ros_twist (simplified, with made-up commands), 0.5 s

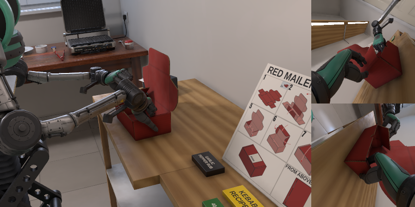R 482 -132 31, 52 0 -85, -3 100 -2, 3, tips 12 35 124, 22 54 122, 9 54 123, -10 44 55, -22 42 50. L 464 92 89, 55 -63 -55, -4 64 -77, 22, tips 15 -29 124, 24 -67 126, 6 -65 126, -10 -40 66, -22 -39 59. Base. Camera 199 -1184 543, 25 90 -36, 95 -30 -8

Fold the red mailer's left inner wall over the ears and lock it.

right_twist: {linear: {x: 0.000, y: 0.000, z: 0.000}, angular: {x: 0.00, y: 0.00, z: 0.00}}
right_gripper: {position: 0.000}
right_thumb: {thumb_x: 0.000, thumb_y: 0.000, thumb_z: 0.000}
right_index: {index_x: 0.000, index_y: 0.000, index_z: 0.000}
right_middle: {middle_x: 0.000, middle_y: 0.000, middle_z: 0.000}
right_ring: {ring_x: 0.000, ring_y: 0.000, ring_z: 0.000}
right_little: {little_x: 0.000, little_y: 0.000, little_z: 0.000}
left_twist: {linear: {x: 0.002, y: -0.013, z: -0.010}, angular: {x: 0.26, y: 0.01, z: 0.00}}
left_gripper: {position: 0.022}
left_thumb: {thumb_x: 0.000, thumb_y: 0.000, thumb_z: 0.000}
left_index: {index_x: -0.001, index_y: 0.004, index_z: -0.001}
left_middle: {middle_x: 0.000, middle_y: 0.000, middle_z: 0.000}
left_ring: {ring_x: 0.000, ring_y: 0.000, ring_z: 0.000}
left_little: {little_x: 0.000, little_y: 0.000, little_z: 0.000}
cmd_vel: {linear: {x: 0.000, y: 0.000}, angular: {z: 0.000}}
